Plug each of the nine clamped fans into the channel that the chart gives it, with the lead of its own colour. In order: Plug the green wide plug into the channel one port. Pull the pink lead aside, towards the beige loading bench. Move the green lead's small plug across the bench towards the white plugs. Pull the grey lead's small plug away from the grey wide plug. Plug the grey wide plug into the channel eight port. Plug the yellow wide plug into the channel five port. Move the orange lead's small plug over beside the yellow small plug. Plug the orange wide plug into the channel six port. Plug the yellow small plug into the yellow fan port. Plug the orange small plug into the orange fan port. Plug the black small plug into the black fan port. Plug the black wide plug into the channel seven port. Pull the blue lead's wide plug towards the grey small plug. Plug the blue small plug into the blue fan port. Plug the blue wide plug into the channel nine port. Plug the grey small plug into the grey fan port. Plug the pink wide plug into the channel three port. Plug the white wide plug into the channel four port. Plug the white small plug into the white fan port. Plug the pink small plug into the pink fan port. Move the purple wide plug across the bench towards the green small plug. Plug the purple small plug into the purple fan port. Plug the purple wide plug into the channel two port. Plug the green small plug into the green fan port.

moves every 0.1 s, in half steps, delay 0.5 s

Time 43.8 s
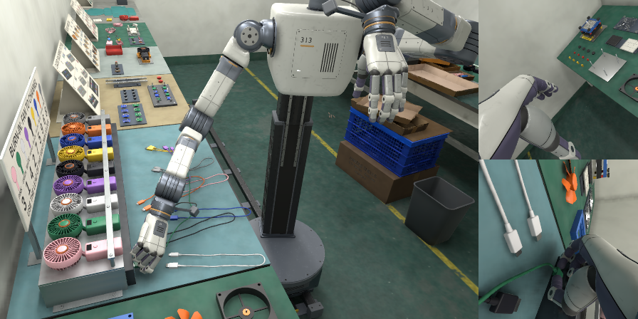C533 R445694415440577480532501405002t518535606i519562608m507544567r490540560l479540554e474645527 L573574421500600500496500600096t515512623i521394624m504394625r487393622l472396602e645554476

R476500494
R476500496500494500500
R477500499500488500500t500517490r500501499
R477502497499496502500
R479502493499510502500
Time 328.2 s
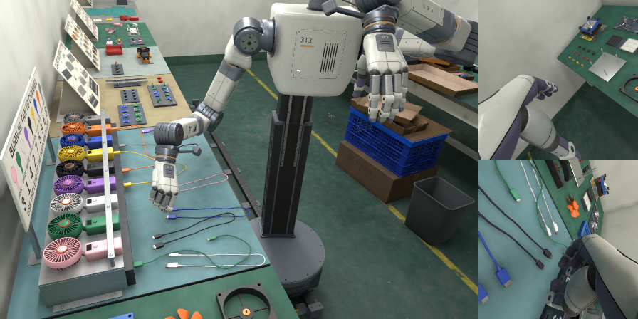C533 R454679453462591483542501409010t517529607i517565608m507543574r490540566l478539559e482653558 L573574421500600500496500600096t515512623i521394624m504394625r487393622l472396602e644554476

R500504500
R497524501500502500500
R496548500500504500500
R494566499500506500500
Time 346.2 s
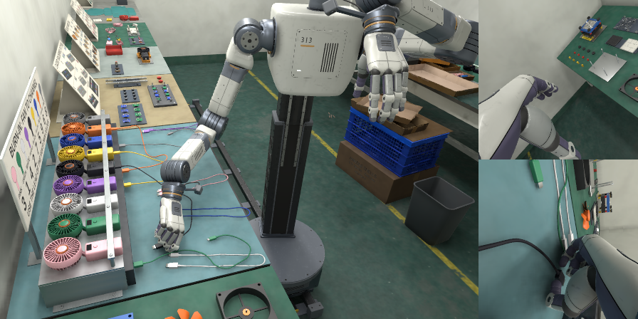C533 R456698436451581468554500416012t517527606i517566607m506543574r490540566l479539559e487655549 L573573421500600500496500600096t515512623i521394624m504394625r487393622l472396602e644554476

R496506498i499501501
R498508499
Rt500499501
Ri499501502
Rt500504501i500496501
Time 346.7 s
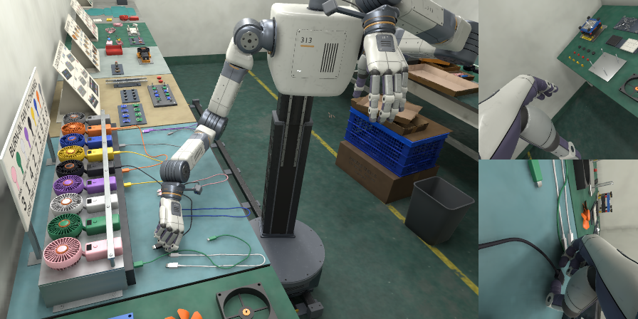C533 R456698436451581468554500416012t517528606i517566607m506543574r490540566l479539559e487655548 L573574421500600500496500600096t515512623i521394624m504394625r487393622l472396602e644554476

Rt501505500i501495500
Ri501495500
Ri501495500
Ri500495500
Rt500502500i500495500
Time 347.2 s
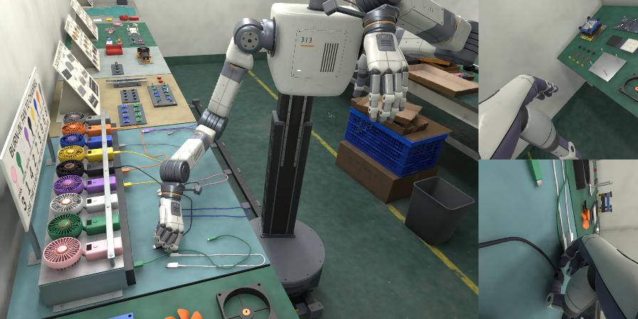C533 R456698436451581468554500416012t517528606i517566608m506543574r490540566l479539559e487655548 L573573421500600500496500600096t515512623i521394624m504394625r487393622l472396602e644554476

Rt500498500i500499500
Rt501503498i501494498m500500499r500500499
Rt501509495i502489494m500500497r500500497l501500497
Rt502514493i503485492
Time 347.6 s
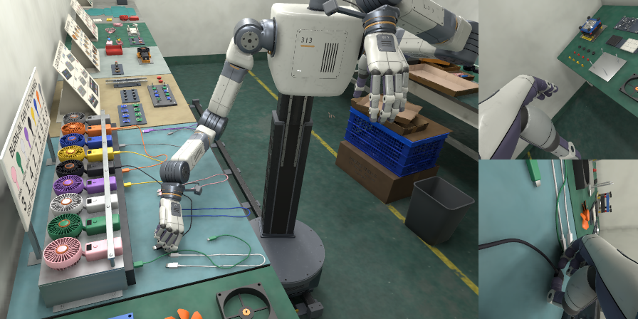C533 R456698435451581468554500416005t517532606i518562608m506543574r490540566l479539559e487655548 L573574421500600500496500600096t515512623i521394624m504394625r487393622l472396602e645554476

Rm500500497r500500497
Rt501513494i503485493m500500497r500500497l500500498
Rm500500497l500500498
Rt501513493m500500497r500500497l500501498
Rt501514493i502485492m500500497l501501498
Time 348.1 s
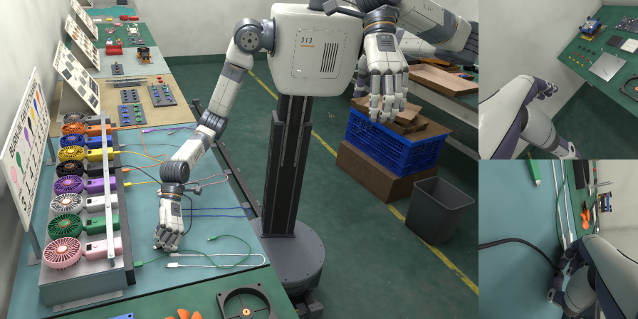C533 R456698435451581468554500416003t518533605i518561607m506543573r490540564l479539558e487655548 L573574421500600500496500600096t515512623i521394624m504394625r487393622l472396602e644554476

Rm500500497r500501497l500501498
R498508504
R497502503m500501497l500501498
R497496503r499501499
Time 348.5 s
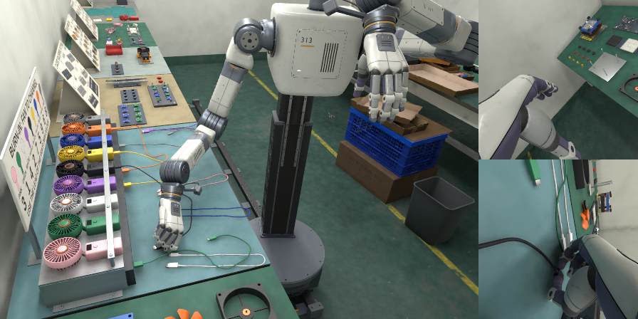C533 R456698435451581468554500416003t518534606i519561608m506543569r490540561l479539555e487655548 L573573421500600500496500600096t515512623i521394624m504394625r487393622l472396602e644554476

R497488503
R497476501t502512493i503486492m500501499r499501499l500501499
R500464500t501507496i502491495r500501499
R500466500t501505497i500493496
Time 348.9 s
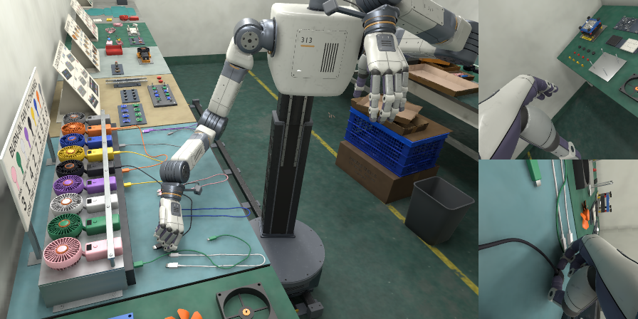C533 R456698436451581468554500416003t518534606i518561608m506543565r491541558l479540553e487655548 L573573421500600500496500600096t515512623i521394624m504394625r487393622l472396602e644554476

R502480501t500505497r500501499
hold
hold
hold
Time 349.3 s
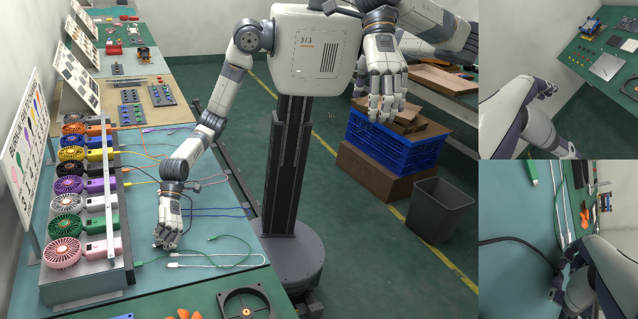C533 R456695436451581469554500416003t518534606i521560608m506545563r490542556l478542551e486655548 L573574421500600500496500600096t515512623i521394624m504394625r487393622l472396602e644554476

R500500500
hold
R504492511501502498500
R512480532503504493500
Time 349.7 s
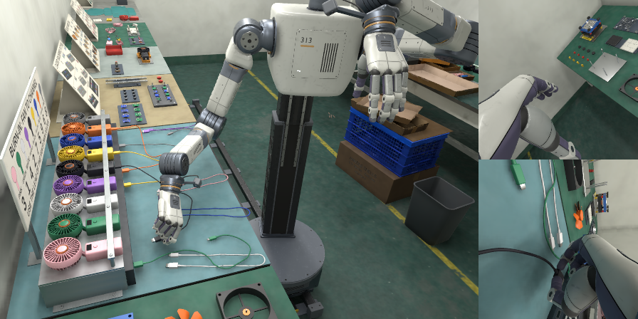C533 R456691436451581469554500416004t518533606i518560608m506545563r490543556l478542550e485654548 L573574421500600500496500600096t515512623i521394624m504394625r487393622l472396602e644554476

R525462559507506488500e517506542
R533448580511510485500
R534442593512512483500t500508497i501492496
R530448601512512483500t501509496i502490495
R521460607512508483500t501511495i502489494e510494576
R510476613512504481500t501513494i502488493e505488583
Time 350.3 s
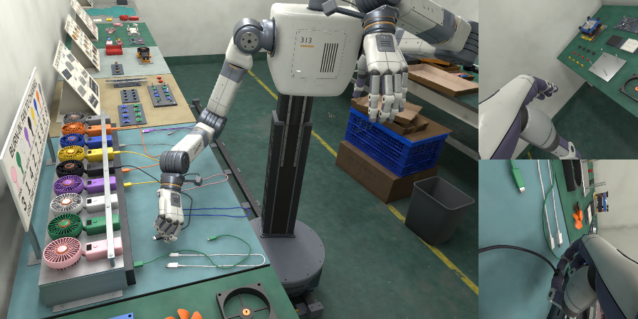C533 R457690438452582470553500415004t518533606i518560608m506545563r490543555l478542550e486655550 L573574420500600500496500600096t515512623i521394624m504394625r487393622l472396602e644554476

R497490617511500481500t502514493i503486492e500480590
R490498618510498482500t501515492i503486491e499472593
R487502621510498482500e503466597
R487504621509498484500e509460595
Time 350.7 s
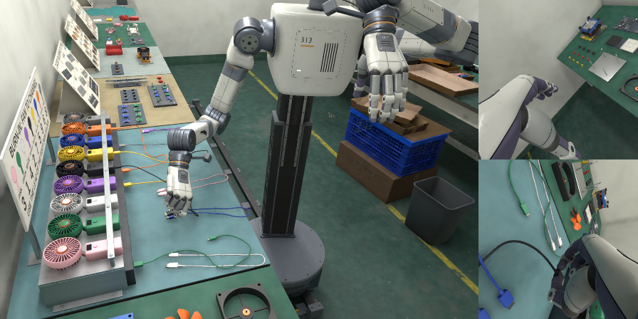C533 R463680455459588478547500412004t518533606i518560608m506545563r490543555l478542550e489655562 L573574421500600500496500600096t515512623i521394624m504394625r487393622l472396602e645554476

R486504618509498484500e513458591
R486504618508498486500e501442597
R486504618508498486500e494428600
R484504617508498486500t502512494i500487492
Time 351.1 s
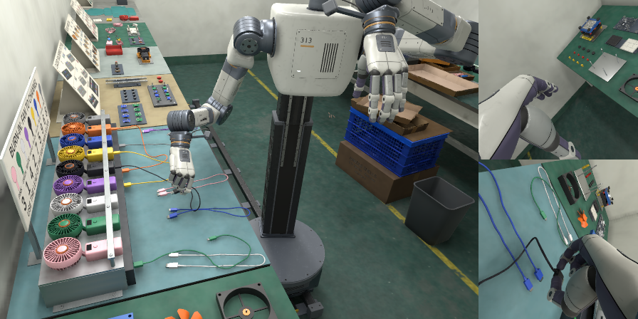C533 R464677477469594485546501411004t518533606i519560608m506545563r490543555l478542550e490652579 L573574421500600500496500600096t515512623i521394624m504394625r487393622l472396602e644554476

R479502618507498490500t501507497i499491495
R477502619505498493500t501506497i499492496e539448565
R475500618503496499500e551460553
R474500615501496498500i501493496e550462546
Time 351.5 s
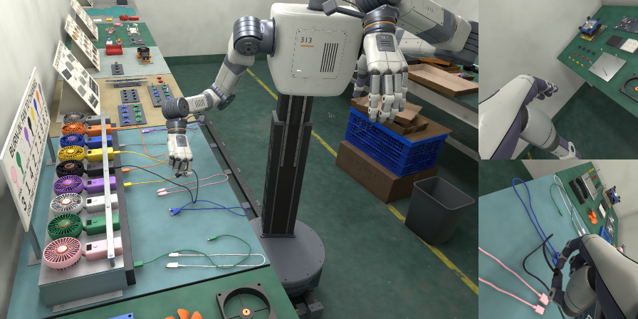C533 R462678500479597489548501412003t518534606i521560608m506545563r490543555l478542550e492643597 L573574421500600500496500600096t515512623i521394624m504394625r487393622l472396602e645554476

R471502616500496500500t501509496i502491495e541458542
R469502615500496500500t501510495i502490494e533454539
R469502615502496501500t500506497i501494497e535474524
R469500615502496501500e542504503
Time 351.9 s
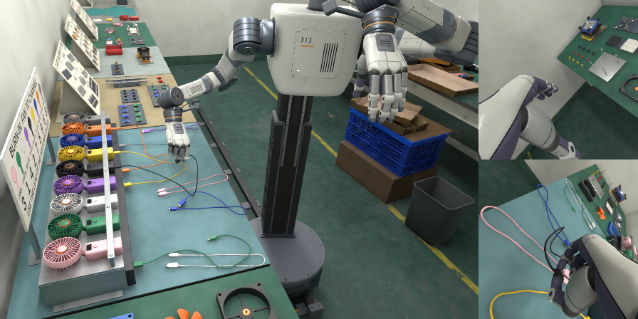C533 R458678523486599493549501413004t518533606i518560608m506545563r490543555l478542550e495631614 L573574421500600500496500600096t515512623i521394624m504394625r487393622l472396602e644554476

R471500616500496500500t500507496i501493496e538510499
R474500615501496498500t501509496i502491495e519486511
R469502615502496501500t501510495i502490494e502466520
R466504612501496503500t501509496i502491495e496476514
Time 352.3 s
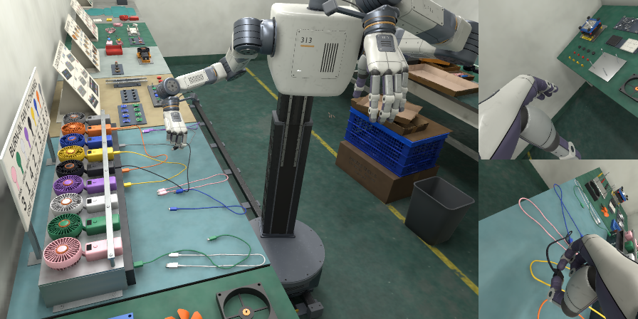C533 R453678545486599492551501414004t518533606i518560608m506545563r490543555l478542550e504623622 L573574421500600500496500600096t515512623i521394624m504394625r487393622l472396602e645554476

R463512575497502507500t500507497i501492496e500502500
R462526512491510516500i501493496e503514493
R461536450487516525500t500509496i502491496e502510494
R463538414487518529500t500510495i502490495e500500500
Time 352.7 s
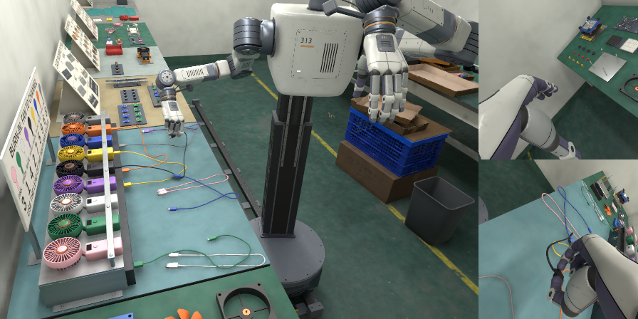C533 R448678568486599492554500416004t518533606i518560608m506545563r490543555l478542550e510622624 L573574420500600500496500600096t515512623i521394624m504394625r487393622l472396602e644554476

R464536403486518531500t500512494i502489494e499510493
R458534405485518529500t501513493i502487492e499532478
R445532411486518527500t501515492i503486491
R432532416489516526500
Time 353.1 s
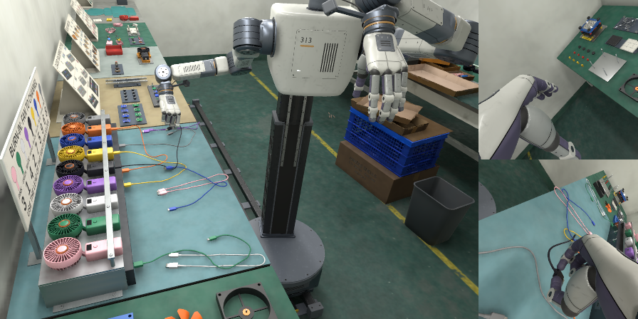C533 R441680582481598489553501415004t519533606i518560608m506545563r490543555l478542550e510620625 L573574421500600500496500600096t515512623i521394624m504394625r487393622l472396602e644554476

R430526430490512522500
R439520445492510518500
R458512466495506511500
R481506483
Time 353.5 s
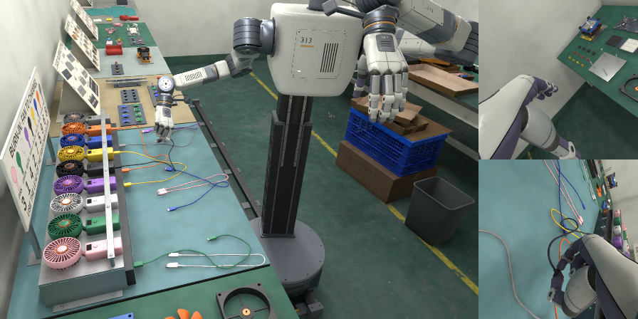C533 R432687566462591484542502409004t518533606i518560608m506545563r490543555l478542550e510623623 L573574421500600500496500600096t515512623i521394624m504394625r487393622l472396602e644554476

Rt501513493i501487492
R501500498499500502500t501508496i501492495
R500500500t501506497i502494497
R500500500
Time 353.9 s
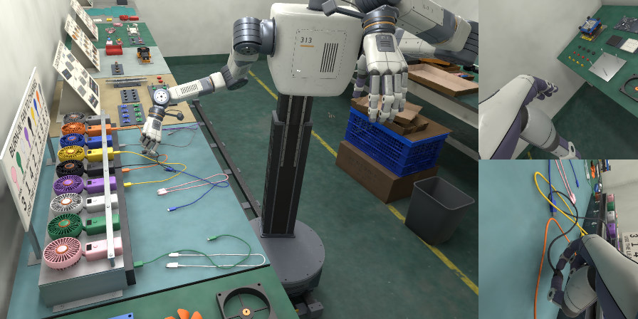C533 R419692552448584482534501406004t518533606i519560608m506545563r490543555l478542550e505632615 L573574420500600500496500600096t515512623i521394624m504394625r487393622l472396602e644554476

hold
R496500498i500494496
R475502491
R453504484500496500500
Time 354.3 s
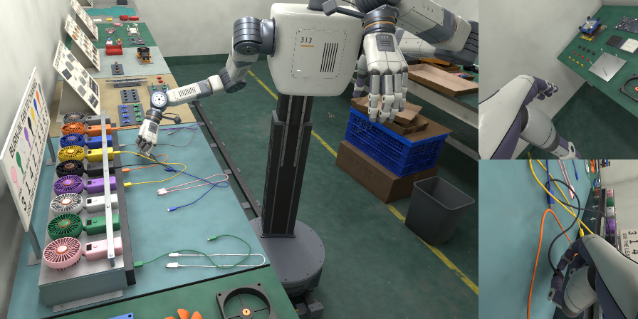C533 R417693550446582482532501405004t518533606i518560608m506545563r490543555l478542550e504634613 L573574421500600500496500600096t515512623i521394624m504394625r487393622l472396602e644554476

R443504480
R449504482500496500500
R470502489
R486500496
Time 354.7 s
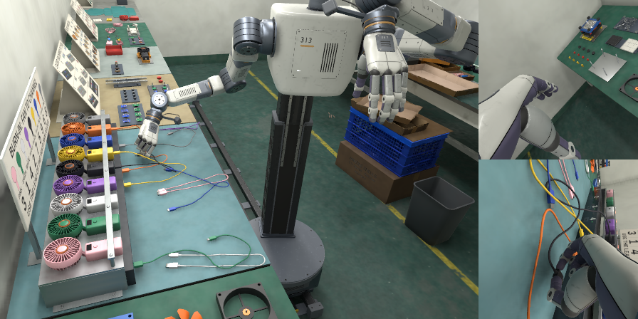C533 R416693550446582482532501405004t519533606i519560608m506545563r490543555l478542550e504634613 L573574421500600500496500600096t515512623i521394624m504394625r487393622l472396602e644554476

hold
hold
hold
R497500501505500502500
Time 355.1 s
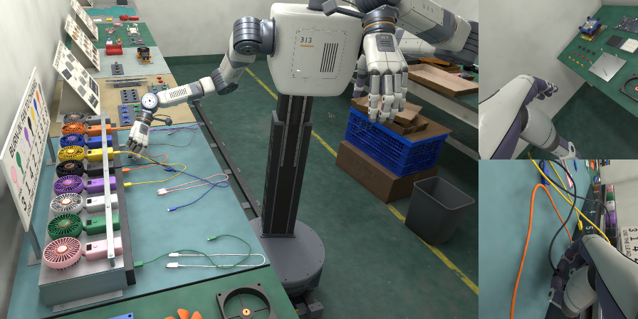C533 R407694547446582481534501406004t519533606i518560607m506545563r490543555l478542550e494635609 L573574421500600500496500600096t515512623i521394624m504394625r487393622l472396602e645554476

R496498500509500504500t499507497i501493497
R494498499509500504500
R496500498
R497502497
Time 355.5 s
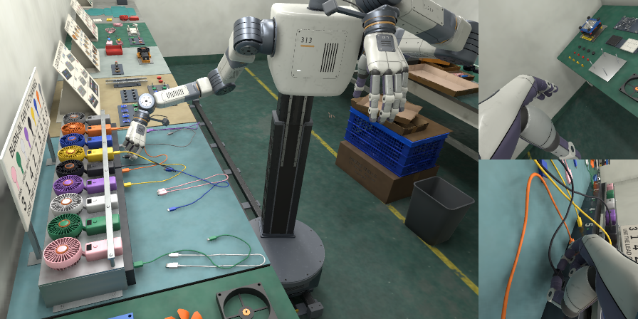C533 R406694546446582481535501406004t519533606i518560607m506545563r490543555l478542550e493635608 L573574421500600500496500600096t515512623i521394624m504394625r487393622l472396602e644554476

R497502497
hold
R496500498
R496500498
